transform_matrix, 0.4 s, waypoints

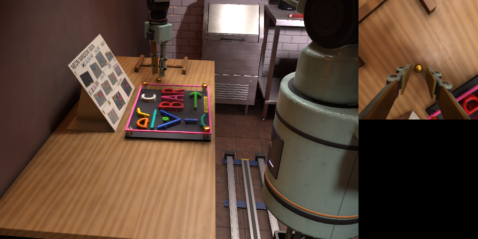R 562 -880 57, 0 1 -100, -73 68 0, 42. Base. Camera 330 778 694, 6 -87 -48, -100 -8 2
matrix: -0.683 -0.731 0.002 0.562 -0.731 0.683 0.006 -0.880 -0.006 0.002 -1.000 0.057; gripper: 0.042
base: 0.000 0.000 0.000

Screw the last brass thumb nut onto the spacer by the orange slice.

matrix: -0.682 -0.732 0.002 0.562 -0.732 0.682 0.000 -0.878 -0.002 -0.001 -1.000 0.027
